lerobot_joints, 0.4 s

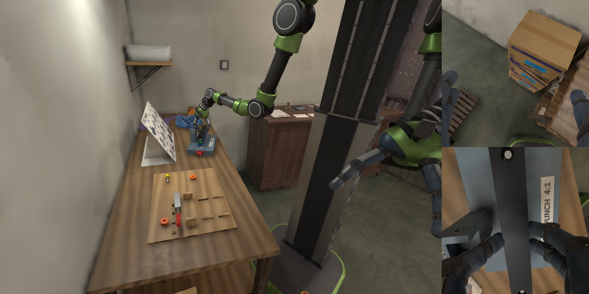R joints 89 10 86 26 -67 136, 135 -719 121, -1 2 -100, -66 75 2, 23, tips 0 -20 144, 12 21 146, -12 21 146. L joints 18 -2 138 52 -104 85, 502 239 382, 64 0 -77, 0 -100 0, 126, tips 0 75 145, 12 -74 147, -12 -74 147. Torso joints 769. Base. Camera 889 239 618, -62 -64 -45, -73 69 2
{"right_j1.pos": 88.7, "right_j2.pos": 10.0, "right_j3.pos": 86.1, "right_j4.pos": 26.2, "right_j5.pos": -66.7, "right_j6.pos": 135.6, "right_grip.pos": 19, "right_thumb_x.pos": 0.0, "right_thumb_y.pos": -19.6, "right_thumb_z.pos": 144.5, "right_index_x.pos": 11.5, "right_index_y.pos": 20.9, "right_index_z.pos": 146.4, "right_middle_x.pos": -11.5, "right_middle_y.pos": 20.9, "right_middle_z.pos": 146.4, "left_j1.pos": 18.0, "left_j2.pos": -1.7, "left_j3.pos": 137.6, "left_j4.pos": 51.5, "left_j5.pos": -103.7, "left_j6.pos": 85.2, "left_grip.pos": 100, "left_thumb_x.pos": 0.0, "left_thumb_y.pos": 75.2, "left_thumb_z.pos": 145.4, "left_index_x.pos": 11.5, "left_index_y.pos": -74.1, "left_index_z.pos": 146.5, "left_middle_x.pos": -11.5, "left_middle_y.pos": -74.1, "left_middle_z.pos": 146.5, "t1.pos": 768.7, "forward.pos": 0.0, "left.pos": 0.0, "turn_left.pos": 0.0}

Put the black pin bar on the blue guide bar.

{"right_j1.pos": 88.7, "right_j2.pos": 10.0, "right_j3.pos": 83.9, "right_j4.pos": 26.7, "right_j5.pos": -64.8, "right_j6.pos": 134.5, "right_grip.pos": 7, "right_thumb_x.pos": 0.0, "right_thumb_y.pos": 8.2, "right_thumb_z.pos": 131.2, "right_index_x.pos": 11.5, "right_index_y.pos": -5.4, "right_index_z.pos": 135.4, "right_middle_x.pos": -11.5, "right_middle_y.pos": -5.3, "right_middle_z.pos": 135.2, "left_j1.pos": 18.0, "left_j2.pos": -1.7, "left_j3.pos": 137.6, "left_j4.pos": 51.6, "left_j5.pos": -103.7, "left_j6.pos": 85.2, "left_grip.pos": 100, "left_thumb_x.pos": 0.0, "left_thumb_y.pos": 75.2, "left_thumb_z.pos": 145.4, "left_index_x.pos": 11.5, "left_index_y.pos": -74.1, "left_index_z.pos": 146.5, "left_middle_x.pos": -11.5, "left_middle_y.pos": -74.1, "left_middle_z.pos": 146.5, "t1.pos": 768.9, "forward.pos": 0.1, "left.pos": 0.0, "turn_left.pos": 0.0}
